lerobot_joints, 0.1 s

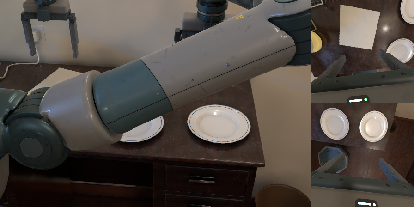R joints -6 115 9 113 114 -82 25, 443 -514 268, 0 0 -100, 0 -100 0, 128. L joints 94 7 -82 73 -89 99 -113, 662 -39 205, 0 0 -100, 0 -100 0, 128. Torso joints 644. Camera -410 -477 778, 82 9 -57, 11 -99 0
{"right_j1.pos": -5.9, "right_j2.pos": 115.0, "right_j3.pos": 8.8, "right_j4.pos": 113.2, "right_j5.pos": 113.7, "right_j6.pos": -82.3, "right_j7.pos": 24.8, "right_grip.pos": 100, "left_j1.pos": 93.7, "left_j2.pos": 6.5, "left_j3.pos": -81.9, "left_j4.pos": 73.2, "left_j5.pos": -89.0, "left_j6.pos": 99.1, "left_j7.pos": -113.0, "left_grip.pos": 100, "t1.pos": 644.2}

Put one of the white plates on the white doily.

{"right_j1.pos": -6.0, "right_j2.pos": 115.0, "right_j3.pos": 8.8, "right_j4.pos": 113.1, "right_j5.pos": 113.8, "right_j6.pos": -82.3, "right_j7.pos": 24.7, "right_grip.pos": 88, "left_j1.pos": 93.7, "left_j2.pos": 6.4, "left_j3.pos": -81.9, "left_j4.pos": 73.0, "left_j5.pos": -89.0, "left_j6.pos": 99.2, "left_j7.pos": -113.1, "left_grip.pos": 100, "t1.pos": 644.2}
